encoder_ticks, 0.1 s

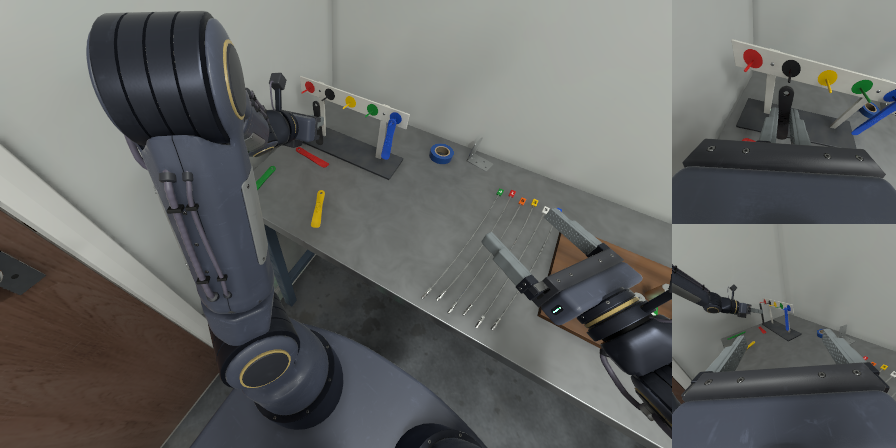R joints 5 -6 3 140 100 51 40, 376 -61 221, 56 83 -7, 83 -56 -5, 110. L joints -25 18 -66 115 -68 -34 -125, 524 419 122, 89 5 -45, 11 -99 11, 16. Torso joints 377. Camera 32 39 579, 48 31 -82, 54 -84 0
2101,1985,2087,3640,3185,2628,2498,110,1759,2251,1292,3360,1274,1662,621,16,377

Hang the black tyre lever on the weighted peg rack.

2101,1985,2087,3640,3185,2629,2498,110,1808,2291,1298,3347,1301,1565,527,0,377
